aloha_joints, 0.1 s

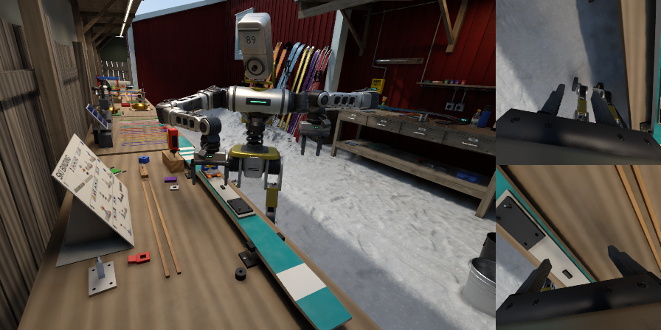R joints 78 34 -83 87 -100 90 45, 493 -159 132, 0 0 -100, 13 -99 0, 106. L joints 105 59 -97 121 -81 91 -118, 370 222 234, 0 0 -100, 0 -100 0, 50. Torso joints 458. Base. Camera 1296 -3 515, -93 -2 -36, -5 100 6
[1.831, 1.025, -1.691, 2.110, -1.406, 1.590, -2.059, 0.46, 1.370, 0.601, -1.446, 1.526, -1.737, 1.579, 0.787, 0.97, 0.458, 0.000, 0.000, 0.000]

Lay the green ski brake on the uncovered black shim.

[1.832, 1.025, -1.690, 2.111, -1.406, 1.591, -2.058, 0.46, 1.353, 0.818, -1.451, 1.694, -1.717, 1.559, 0.961, 0.97, 0.458, 0.000, 0.000, 0.000]
